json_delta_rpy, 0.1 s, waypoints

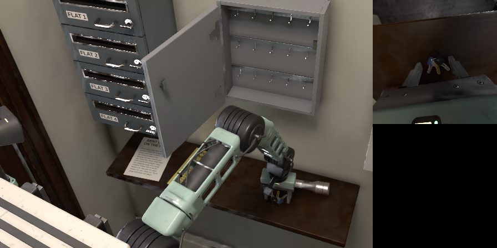R 792 -190 926, 0 1 -100, -25 97 1, 66. Camera -153 -586 2272, 57 45 -69, 53 -84 -12

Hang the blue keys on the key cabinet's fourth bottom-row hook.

{"arm": {"position": {"x": -0.1, "y": -0.2, "z": -4.7}, "rotation": {"roll": 0.7, "pitch": 0.2, "yaw": -0.2}}}
